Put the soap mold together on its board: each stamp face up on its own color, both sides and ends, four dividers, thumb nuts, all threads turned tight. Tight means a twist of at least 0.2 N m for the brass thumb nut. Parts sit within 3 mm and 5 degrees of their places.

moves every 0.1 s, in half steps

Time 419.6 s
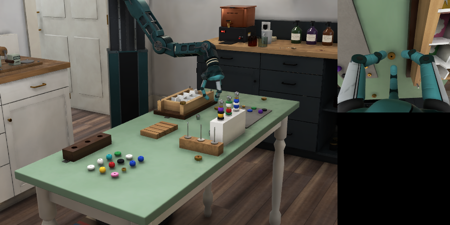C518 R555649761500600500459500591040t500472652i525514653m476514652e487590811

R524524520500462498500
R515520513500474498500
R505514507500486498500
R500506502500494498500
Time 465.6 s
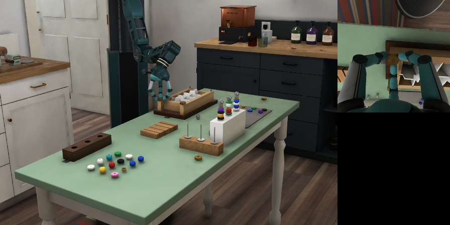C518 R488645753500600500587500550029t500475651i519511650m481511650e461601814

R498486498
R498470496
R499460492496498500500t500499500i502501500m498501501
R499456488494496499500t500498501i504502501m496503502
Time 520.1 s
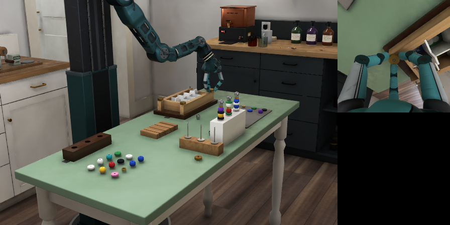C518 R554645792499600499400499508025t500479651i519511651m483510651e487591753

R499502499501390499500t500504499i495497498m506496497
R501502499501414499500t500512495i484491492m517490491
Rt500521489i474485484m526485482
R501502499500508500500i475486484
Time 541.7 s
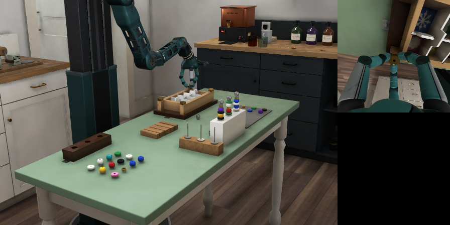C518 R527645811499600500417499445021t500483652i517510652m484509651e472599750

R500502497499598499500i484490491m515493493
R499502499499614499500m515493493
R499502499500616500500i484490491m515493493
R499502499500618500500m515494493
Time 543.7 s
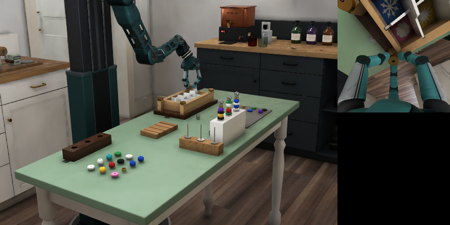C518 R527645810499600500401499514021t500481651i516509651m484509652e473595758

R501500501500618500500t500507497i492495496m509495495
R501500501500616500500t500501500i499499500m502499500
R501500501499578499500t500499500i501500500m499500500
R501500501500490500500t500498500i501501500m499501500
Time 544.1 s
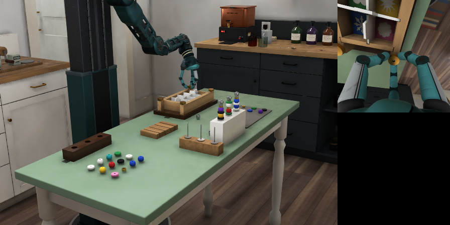C518 R527645810500600500438500578024t500479652i518510652m483510652e480585769

R500502500501418501500t500498500m499501500
R499502499500388500500i500500499
R499502499500382500500t500500499
R500502497500382500500t500501500
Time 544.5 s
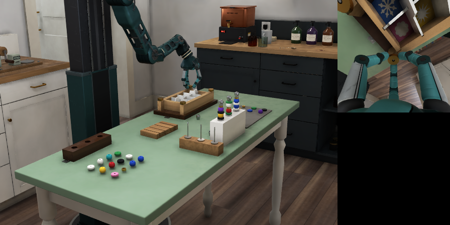C518 R527645810499600500400499507026t500478651i518510652m482510652e474594759

R501502499501384499500t500503501i501501501m502499500
R500504500501386499500t500501500i497499499m504498498
R501504499501422499500t500506497i491495496m511494495
R501502499500510500500t500510495i484491492m516491492
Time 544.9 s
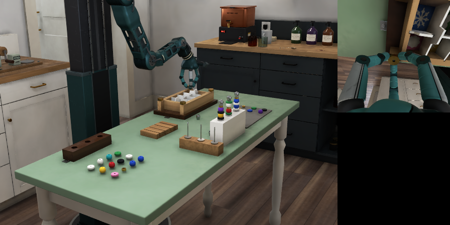C518 R527645810500600500415500447022t500480651i517510651m484509652e472599750

R500502500500582500500t500510495m516491491
R500502500500612500500
R500500500500618500500
R501500501499618499500t500509496m515491492
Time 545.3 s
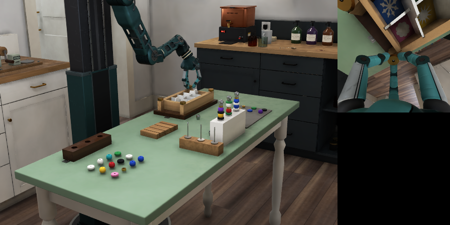C518 R527645810499600500403499526021t500481651i516509651m485509651e473595758

R501500501499616499500t500505498i492495497m509495496
R500500500500614500500t500501500i498499500m502499500
R501500499500596500500t500499500i501500500m499500500
R501500499499552501500t500499500
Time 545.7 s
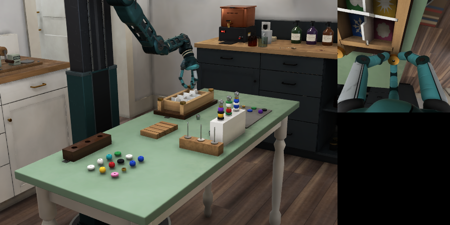C518 R527645810500600500447500585024t500480651i518510652m483510652e481584769

Rm500500499
hold
hold
R501502501500452500500t500501500
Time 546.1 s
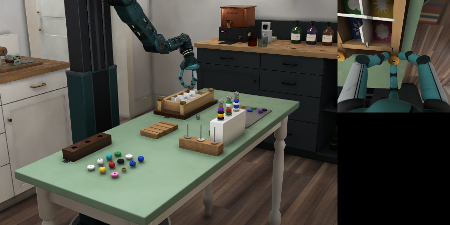C518 R527645810499600500445499584025t500479651i518511652m482510652e482583771

R501504501500406500500m502499499
R499504499501388499500i499499499
R499502499501384499500t500501499
R499502499500384500500
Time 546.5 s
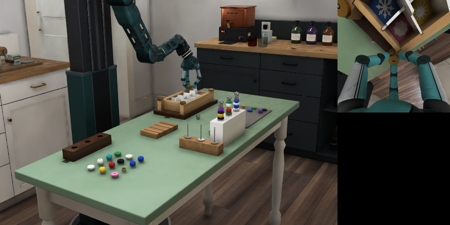C518 R527645810499600500403499525024t500480651i518510651m483510652e474593760

R499502499500384500500t500500501
R500502500500384500500t500505498i493496497m507496497
R501504499501402499500t500510496i488493494m513493493
R501504499501482499500t500511495i486492493m515491492
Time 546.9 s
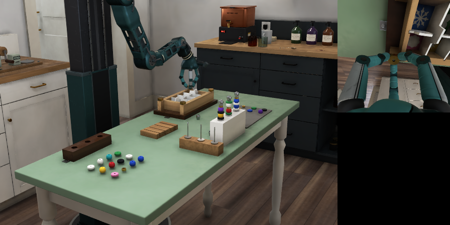C518 R527645810500600499416500446022t500481651i517510651m484509651e472599750

R501502499500566500500
R501502499499608501500
R503502500500616500500i488493494
R501502499500618500500
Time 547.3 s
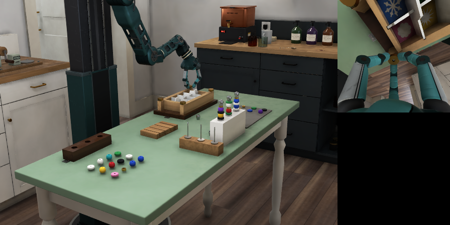C518 R527645810499600500402499519021t500481651i516509650m484509651e473595757

R501502499500618500500t500507497i491495496m510494495
R500502500500616500500t500502499i497498499m504498499
R501502499497598500500t500499500i501500500m499500500
R501502499497518500500t500499500
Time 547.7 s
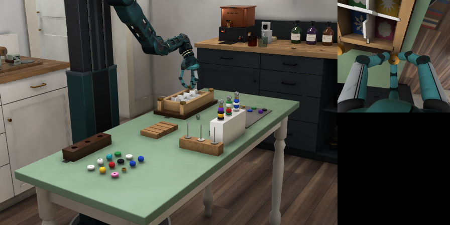C518 R527645811500600500440500580024t500480651i518510651m483510652e480585769

R500502500500434500500
R499502499501392501500
R499502499500382500500
R500502500501382499500
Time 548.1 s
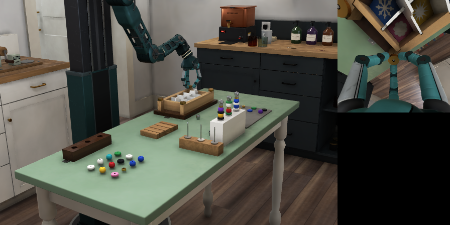C518 R527645810499600499401499514025t500479651i518510651m482510651e474593760

R500504500501384499500t500497501i501500502m498501501
R500502500501386501500t500498501i502501501m499501501
R500502500500402500500t500503499i496498498m505497498
R501502499501480499500t500510496i489494494m512493494
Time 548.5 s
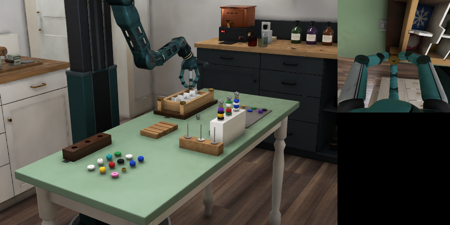C518 R527645810500600499416499446026t500478652i518510652m482510652e472598750

R501502499501566499500t500513495i485492493m516491492
R500502500500608500500t500508497i490494496m512493494
R500500500500616500500t500506498i492496497m510494495
R500500500500618500500t500508497i490495495m511493494
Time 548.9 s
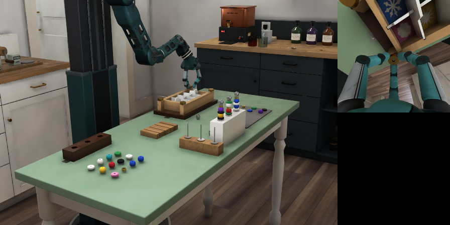C518 R527645810499600500402499519021t500480651i516509651m484509651e473595757

R500502500499618499500t500506497i492495496m509495495
R500502500499614499500t500502499i497498499m503498499
R500500500500598500500t500499500i501500500m499500500
R501500499499520501500t500499500
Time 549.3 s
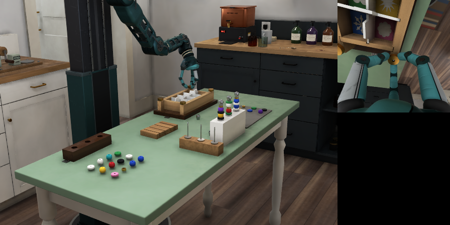C518 R527645810500600500439500579023t500480651i516509651m483510652e480585769

R500502500499434501500
R500502500500392500500
R500502497501384499500
R501502499503384500500
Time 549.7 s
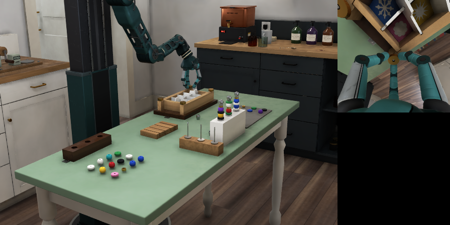C518 R527645810499600500401499514025t500479651i517510651m482510651e474593760

R500502500500382500500t500498501i500500501m498501501
R500502500500384500500i501501501
R501502499501402499500t500502499i496498498m504498498
R501502499501482499500t500509497i489494495m512493495
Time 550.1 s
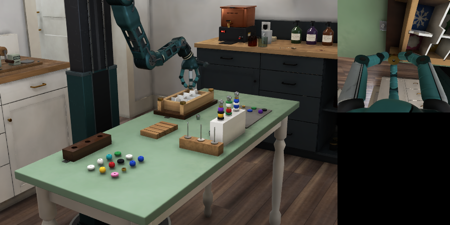C518 R527645810500600499417500445024t500479651i517510651m482510651e472599750

R500502500500566500500t500513495i485491492m516491492
R500502500500606500500
R500502500500616500500t500509496i489494494m512493493
R500502500500618500500t500510496i487493494m514492493
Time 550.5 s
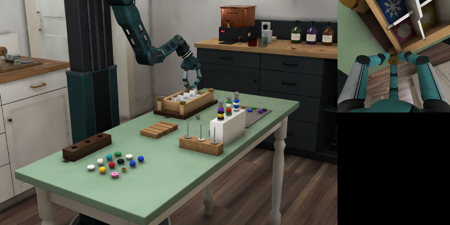C518 R527645810499600500402499519021t500481651i516509651m484509651e473595757

R500502500499618499500t500507497i490494496m511494495
R501502501499616499500t500502499i497498499m504498499
R501500501500606500500t500499500i501500500m499500500
R500500500500564500500t500499500
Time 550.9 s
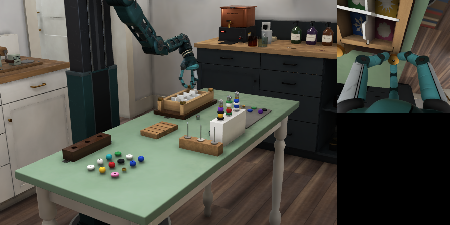C518 R527645810500600500445500584024t500479652i517510651m483510652e480584769

R501502499499522501500
hold
R500502500500500500500
hold
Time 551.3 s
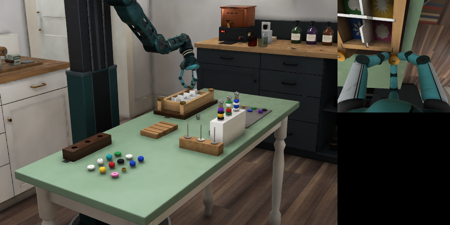C518 R527645810500600500449500586025t500479651i517510651m482510652e482583771

R501502501500492500500
R501502501501452501500i499500499
R500502503501410501500
R499502499501390499500
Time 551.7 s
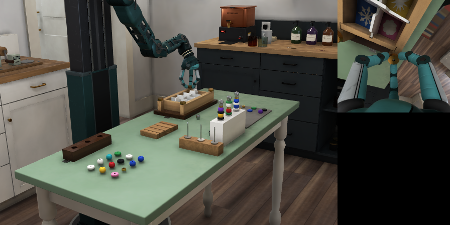C518 R527645811499600500423499563025t500479651i518510651m482510651e478588766

R500502497501384499500i498499499
R500502497500384500500
R500504500500384500500t500498501i500500501m500500501
R500504500501386499500t500501500i499500500m502499499
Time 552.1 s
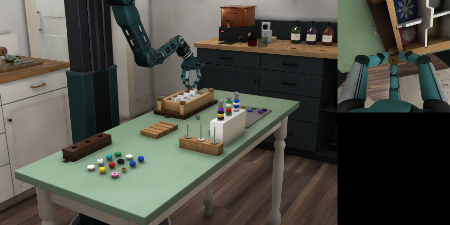C518 R527645810499600499404499470026t500478652i518510651m482510652e472597754

R501502499501404499500t500506498i493496497m509495496
R501502499501482499500t500512495i486492493m514492492
R501502499500566500500m514492493
R500502500499606501500t500508496i490495495m511494494
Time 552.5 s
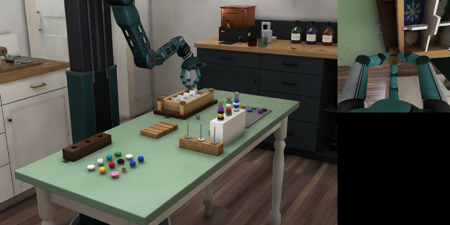C518 R527645810499600500403499476021t500480651i516509651m484509651e472598752

R500502500500616500500t500506497i493496496m510494495
R500502500499618499500t500507497i491495496m511494495
R500502500499618499500t500506498i492496497m509495496
R500502500500614500500t500502499i497498499m503498499
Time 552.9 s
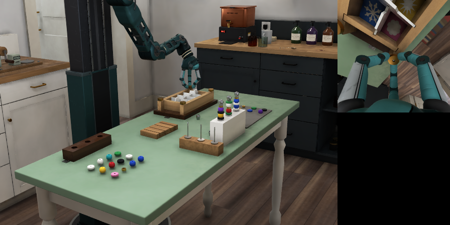C518 R527645810500600500420500559022t500480651i516509651m484509651e476590763

R500500500500598500500t500499500i501500500m499500500
R500502500499518501500
R500502500499434501500
R500502500500394500500
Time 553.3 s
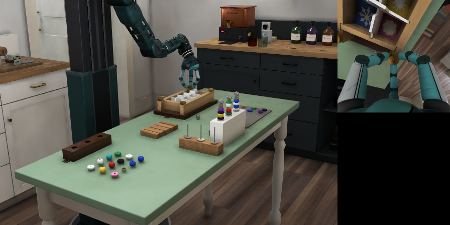C518 R527645811499600500417499555025t500479651i518510651m483510651e478588766

R499502499501384499500
R500502497501382499500
R501502499501382499500t500497501i502501501m500500501
R500502500500384500500t500501500i499499500m502499500
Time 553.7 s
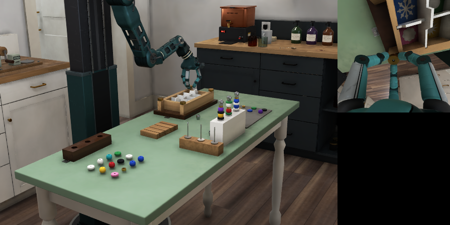C518 R527645810499600499402499481025t500478651i518510651m482510652e472597754

R500502500500404500500t500506498i493496497m508495496
R501502499501482499500t500512495i486492493m514492492
R501502499501566499500t500511495i486492492m514492492
R500502500500606500500t500506498i492496497m509495496
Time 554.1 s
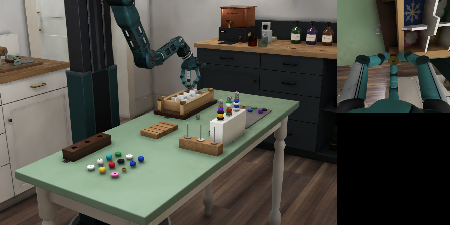C518 R527645810500600500403500476021t500481651i516509650m484509651e472598752

R501502501500616500500i492495497m509495496
R501500501500618500500t500507497i490495495m511494494
R501502501500618500500t500506498i492495496m509495496
R501502501500616500500t500502499i497498499m503498499
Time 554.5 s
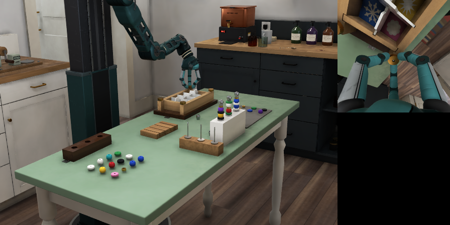C518 R527645810499600500414499550021t500481651i516509651m484509651e476590763

R501500501499598499500t500499500i501500500m499500500
R501502501500518500500t500499500
R500502500500434503500
R499502499500392500500
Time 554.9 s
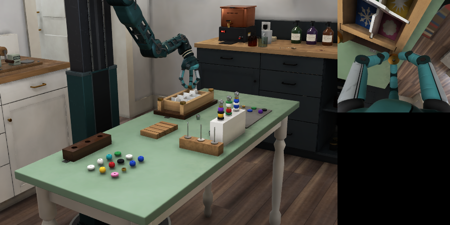C518 R527645811499600500423499564025t500479652i518510651m483510651e478588766

R499502499500384500500
R499502499500382500500
R500502500501382499500t500498501i500500501m500500501
R500504500503386500500i498499501m498501501
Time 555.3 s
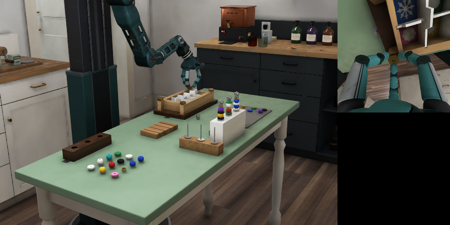C518 R527645810500600499404499471026t500478652i518510652m482510652e472597754

R501504499501402499500
R501502499501482499500t500504499i495497498m505497498
R500502500500566500500t500510496i489494494m512493494
R500502503500606500500t500513494i486492491m516491491
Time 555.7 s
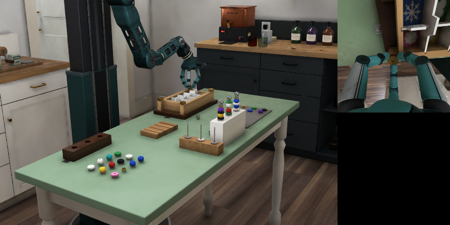C518 R527645810499600500403499475021t500480651i515509651m483510651e472598752

R501502504500616500500t500511495i487493493m515492492
R503500503500618500500m514492493
R503500503500618500500t500508497i491495495m510494495
R504500502499616499500t500503499i497498499m503498499
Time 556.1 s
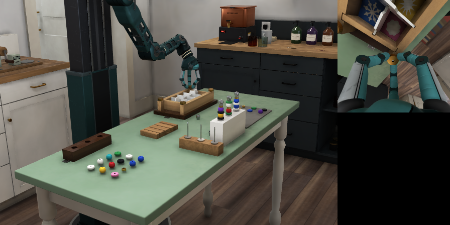C518 R527645810499600501419499559021t500480651i515509651m484509651e476591763

R503500500497608500500t500499500i501500500m499500500
R503500500497566500500t500499500m499501500
R504500499499524501500
hold
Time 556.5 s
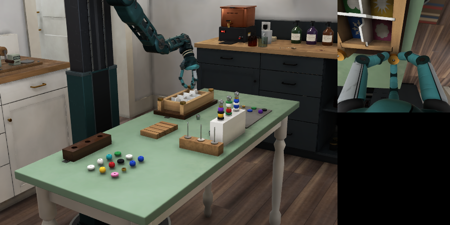C518 R527645810500600500448500586025t500479652i517510652m482510651e482583770

hold
R500502500500454500500i498499499
R500502500500406500500
R499502499500388500500
